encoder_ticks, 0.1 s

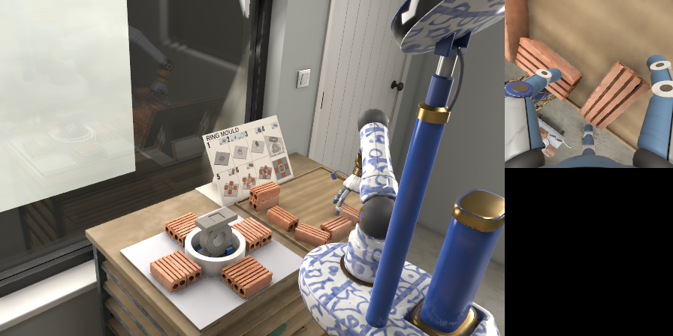R joints 47 59 -14 77 26 64 20, 381 -372 55, 0 34 -94, -1 -94 -34, 142, tips 0 -54 147, 81 46 141, -81 46 141. Torso joints 589. Base. Camera -384 961 984, 62 -64 -46, -69 -72 7
2579,2717,1894,2929,2339,2777,2270,142,0,-54,147,81,46,141,-81,46,141,589,0,0,2048

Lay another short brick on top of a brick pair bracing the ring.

2579,2716,1894,2929,2339,2776,2270,142,0,-54,147,78,45,143,-79,45,143,589,0,0,2048
